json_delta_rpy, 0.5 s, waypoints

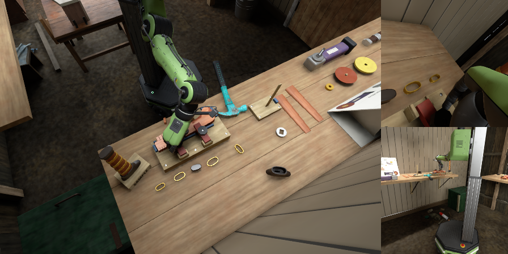R 429 -728 917, -6 1 -100, -21 -98 0, 26, tips 14 18 124, 16 75 126, 7 44 73, -10 41 65. Base. Camera 578 -959 1623, -17 40 -90, 93 38 -1

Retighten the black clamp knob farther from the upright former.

{"arm": {"position": {"x": 0.0, "y": 0.1, "z": -0.1}, "rotation": {"roll": 2.3, "pitch": 9.7, "yaw": 18.9}, "grip": 0.18, "thumb": {"thumb_x": 0.7, "thumb_y": 4.0, "thumb_z": 0.2}, "index": {"index_x": -1.1, "index_y": -7.4, "index_z": 0.0}, "middle": {"middle_x": 0.0, "middle_y": 0.1, "middle_z": 0.4}, "ring": {"ring_x": 0.0, "ring_y": -0.8, "ring_z": 0.7}}, "base": {"forward": -0.1, "left": 0.0, "turn_left": 0.0}}
